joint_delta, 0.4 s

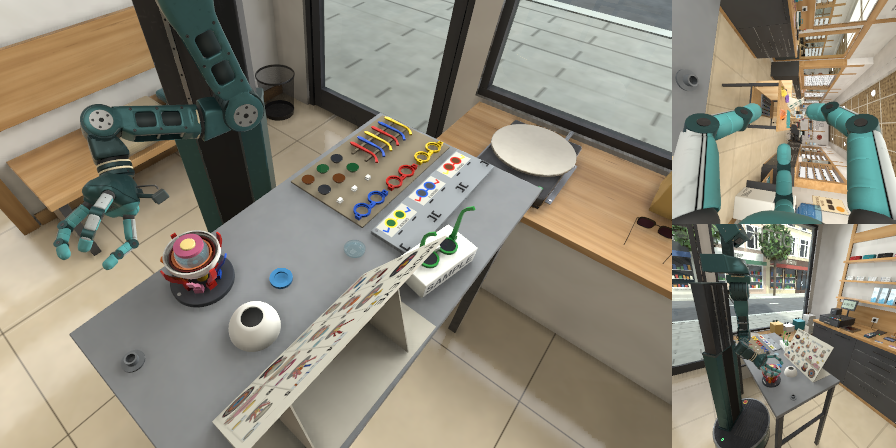R joints 63 -23 128 48 -95 -28, 371 -135 219, 97 -14 -18, 7 -57 82, 60, tips 0 -38 152, 33 19 152, -33 19 152. Torso joints 826. Base. Camera 794 261 759, -66 4 -75, 5 100 1

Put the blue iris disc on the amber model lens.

R375540470425483347501t500500500i501500500m501500500 B500500500
